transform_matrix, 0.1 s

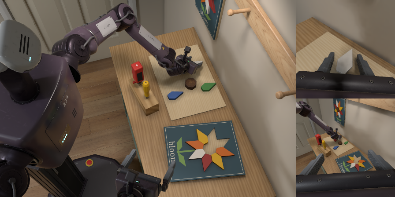R 423 -52 487, 14 91 -39, 99 -10 14, 110. L 448 667 48, 35 74 -57, 90 -43 0, 56. Base. Camera 525 -348 1340, -17 49 -86, 96 26 -4
right matrix: -0.086 0.986 0.142 0.423 0.404 -0.095 0.910 -0.052 0.910 0.136 -0.391 0.487; gripper: 0.110
left matrix: 0.241 0.905 0.351 0.448 0.521 -0.426 0.740 0.667 0.818 0.004 -0.574 0.048; gripper: 0.056
base: 0.000 0.000 0.000

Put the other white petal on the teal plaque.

right matrix: -0.086 0.986 0.141 0.424 0.404 -0.095 0.910 -0.052 0.911 0.136 -0.390 0.487
left matrix: 0.241 0.905 0.350 0.448 0.522 -0.425 0.740 0.666 0.818 0.004 -0.575 0.035; gripper: 0.016
